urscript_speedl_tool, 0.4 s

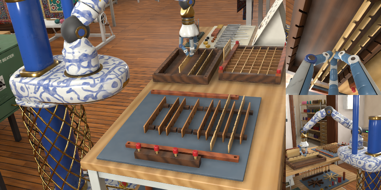R 158 596 1622, 0 100 0, 92 0 -39, 0, tips 0 -10 147, 6 4 146, -5 4 146. Base. Camera 671, -5 44 90, 99 12 0

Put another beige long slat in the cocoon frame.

speedl(in_tool([-0.001, -0.001, 0.011, 0.06, 0.05, 0.00]), a=5)
rq_move(240)
set_thumb([0.000, 0.000, 0.000])
set_index([0.000, 0.000, 0.000])
set_middle([0.000, 0.000, 0.000])
set_base([0.000, 0.000, 0.000])
